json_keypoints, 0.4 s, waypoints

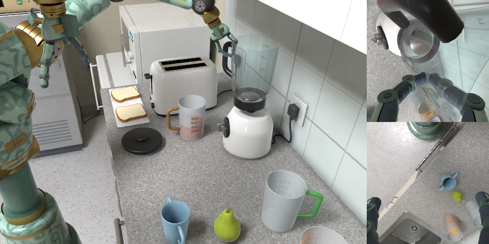R 304 7 479, 0 0 -100, 0 100 0, 83, tips 0 -50 96, 0 49 97. L 420 527 347, 50 19 -85, 79 31 53, 0, tips 0 6 95, 0 -4 97. Camera 722 -347 720, -39 73 -56, 88 47 0
{"right": {"points": [304.2, 7.4, 599.0, 303.9, -44.5, 479.1, 303.9, 58.7, 478.8], "thumb": [0.0, -49.5, 96.4], "index": [0.0, 49.0, 96.9]}, "left": {"points": [360.1, 504.1, 448.4, 427.8, 529.9, 352.2, 412.1, 523.7, 341.6], "thumb": [0.0, 5.9, 95.3], "index": [0.0, -4.4, 96.5]}}

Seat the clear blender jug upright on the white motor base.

{"right": {"points": [303.8, 6.7, 599.1, 303.6, -45.1, 479.2, 303.6, 58.1, 479.0]}, "left": {"points": [369.9, 517.7, 435.7, 438.2, 546.4, 340.8, 422.9, 539.6, 329.8], "thumb": [0.0, -22.5, 70.5], "index": [0.0, 31.6, 50.5]}}
